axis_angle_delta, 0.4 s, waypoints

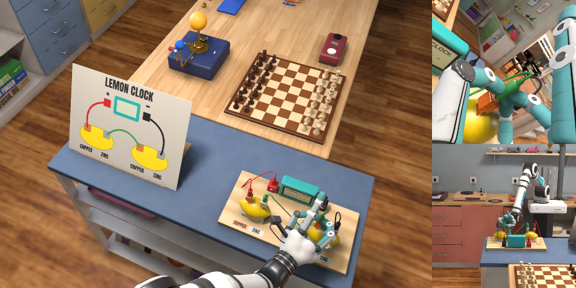R 748 -336 124, 94 -33 2, -33 -94 -6, 8, tips 0 -12 132, 95 -31 143, 8 10 132, -5 11 132, -87 -32 145. Base. Camera 239 -261 1008, 55 26 -79, 42 -91 0

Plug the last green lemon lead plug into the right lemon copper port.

position: -0.2 0.1 -1.6; rotation: -0.31 0.95 -0.08 0.7; gripper: 0.0; thumb: 0.0 1.4 -1.1; index: 0.5 -0.1 -0.4; middle: -0.9 -1.1 -1.1; ring: 0.5 -1.1 -0.9; little: -0.3 0.3 0.0
base: 0.0 0.0 0.0
